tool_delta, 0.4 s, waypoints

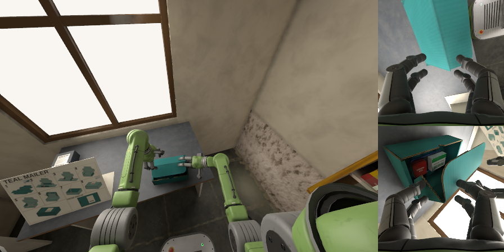R -31 732 401, -78 57 27, -63 -74 -24, 59, tips 19 -37 147, 18 38 147, -18 37 147, -18 -37 147. L -203 683 386, 10 99 12, -12 13 -98, 59, tips 18 37 147, 18 -37 147, -18 -37 147, -18 37 147. Base. Camera 892, 0 71 71, 100 0 0

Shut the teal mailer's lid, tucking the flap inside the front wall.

R499498492500500500485t500500500i500496500m500500500r500500500 L544515532481489466501t500500500i500501500m500499500r500500500 B500500500
